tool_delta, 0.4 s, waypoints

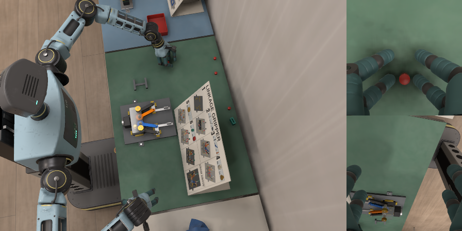R -146 1181 116, -9 96 25, -94 1 -35, 103, tips 19 -60 131, 19 59 131, -19 60 131, -19 -60 131. L -38 1348 836, 38 91 -18, -43 0 -90, 24, tips 19 20 131, 19 -20 131, -19 -20 131, -19 20 131. Base. Camera 1371, -1 93 37, 100 2 0

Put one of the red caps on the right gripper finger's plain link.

R500500500500500500501t500500500i500501500m500501500r500500500 L499500501500500500491t500495500i500504500m500504500r500496500 B500500500
